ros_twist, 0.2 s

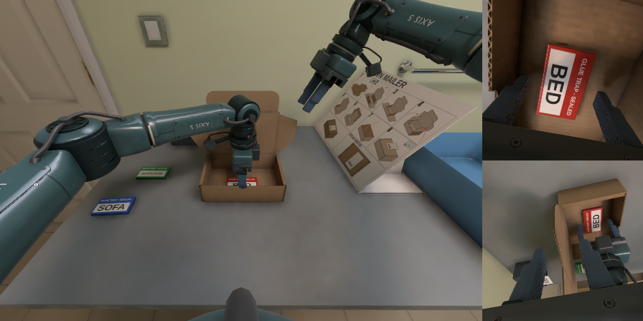R 597 -170 234, 3 42 -91, -100 -1 -4, 40. L 522 -3 35, 0 1 -100, 100 -1 0, 77. Base. Head 0 38. Camera 116 0 415, 79 0 -61, 0 -100 0

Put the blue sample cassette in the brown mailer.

right_twist: {linear: {x: 0.000, y: 0.000, z: 0.000}, angular: {x: 0.00, y: 0.00, z: 0.00}}
right_gripper: {position: 0.040}
left_twist: {linear: {x: -0.003, y: 0.016, z: 0.203}, angular: {x: 0.00, y: 0.00, z: 0.00}}
left_gripper: {position: 0.080}
cmd_vel: {linear: {x: 0.000, y: 0.000}, angular: {z: 0.00}}
head: {pan: 0.00, tilt: 0.00}
